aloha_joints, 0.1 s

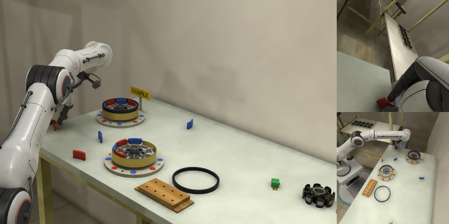R joints -55 50 48 4 113 -160, 323 633 885, -5 21 -98, -99 14 8, 2, tips 21 50 177, 22 84 179, 9 62 105, -14 58 93, -31 55 85. Torso joints 371. Base. Camera 12 -907 1544, 41 83 -37, 90 -43 4
[-0.954, 0.875, 0.844, 0.077, 1.977, -2.794, 0.01, 0.021, 0.050, 0.177, 0.022, 0.084, 0.179, 0.009, 0.062, 0.105, -0.014, 0.058, 0.093, -0.031, 0.055, 0.085, 0.371, 0.000, 0.000, 0.000]

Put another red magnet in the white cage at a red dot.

[-0.953, 0.879, 0.843, 0.077, 1.975, -2.795, 0.00, 0.021, 0.054, 0.176, 0.022, 0.079, 0.178, 0.008, 0.062, 0.106, -0.014, 0.058, 0.093, -0.030, 0.055, 0.085, 0.371, 0.000, 0.000, 0.000]
